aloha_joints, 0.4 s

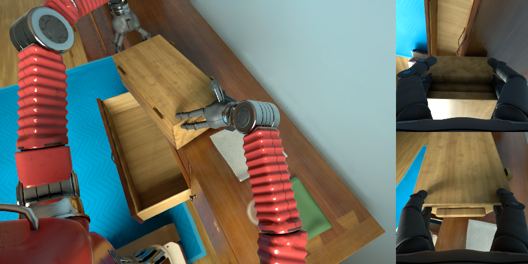R joints 105 -14 -73 59 110 -62 56, 500 340 961, -17 75 -64, 98 22 0, 126, tips 18 -74 146, 18 74 147, -18 74 146, -18 -74 147. L joints -12 127 -27 49 -21 86 -36, 403 747 915, 3 -17 -99, 98 22 -1, 95, tips 18 56 146, 18 -56 147, -18 -64 145, -18 65 145. Torso joints 245. Camera 315 -26 1489, 22 48 -85, 90 -43 0
[-0.208, 2.211, -0.464, 0.861, -0.361, 1.500, -0.622, 0.76, 0.018, 0.056, 0.146, 0.018, -0.056, 0.147, -0.018, -0.064, 0.145, -0.018, 0.065, 0.145, 1.834, -0.237, -1.280, 1.033, 1.918, -1.076, 0.979, 1.00, 0.018, -0.074, 0.146, 0.018, 0.074, 0.147, -0.018, 0.074, 0.146, -0.018, -0.074, 0.147, 0.245]

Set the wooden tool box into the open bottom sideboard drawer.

[0.038, 2.250, -0.612, 1.046, -0.404, 1.484, -0.632, 0.76, 0.018, 0.055, 0.147, 0.018, -0.056, 0.147, -0.018, -0.015, 0.143, -0.018, 0.015, 0.142, 1.857, -0.173, -1.306, 1.312, 1.835, -0.948, 1.233, 1.00, 0.018, -0.074, 0.146, 0.018, 0.074, 0.147, -0.018, 0.057, 0.151, -0.018, -0.051, 0.152, 0.246]
